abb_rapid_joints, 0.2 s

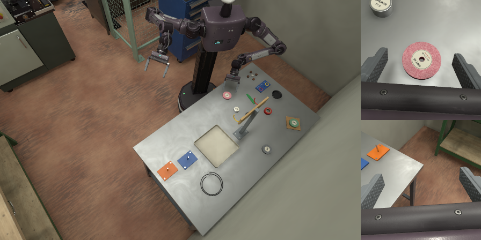R joints 83 122 -53 133 -66 -18 -59, 400 -538 1263, 74 -45 -50, -43 -89 15, 110. L joints 39 55 -111 132 44 -51 -139, 352 71 889, 68 -31 -67, -41 -91 0, 94. Torso joints 784. Base. Camera 1304 -603 2352, -45 13 -89, 18 98 5
T_ROB_R: MoveAbsJ [82.7,121.9,-53.0,133.0,-66.0,-17.6,-58.5], vmax, fine, tool0;
T_ROB_R: g_MoveTo 110.0;
T_ROB_L: MoveAbsJ [39.4,55.3,-111.0,131.6,43.9,-51.4,-138.8], vmax, fine, tool0;
T_ROB_L: g_MoveTo 94.1;
Set_torso [784.5];
Set_base [0.0,0.0,0.0];

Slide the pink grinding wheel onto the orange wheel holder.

T_ROB_L: MoveAbsJ [39.3,54.9,-111.0,131.7,44.2,-51.8,-139.3], vmax, fine, tool0;
Set_base [0.1,-0.1,0.0];
